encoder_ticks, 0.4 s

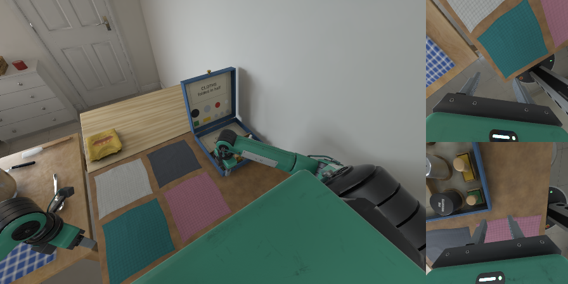R joints 14 46 -33 113 -134 96 -51, 457 -311 890, 0 0 -100, -100 0 0, 47. L joints 40 55 -56 128 63 -98 16, 424 251 1004, 1 0 -100, -72 -70 0, 75. Torso joints 789. Base. Head -31 49. Camera 121 -41 1577, 56 -34 -75, -52 -85 0
2209,2570,1676,3328,522,3139,1464,47,2503,2678,1410,3504,2765,938,2235,75,789,0,0,2048,1691,2601

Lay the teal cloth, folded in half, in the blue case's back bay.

2255,2498,1572,3364,473,3180,1576,50,2501,2679,1378,3486,2746,969,2079,66,789,0,0,2048,1691,2601
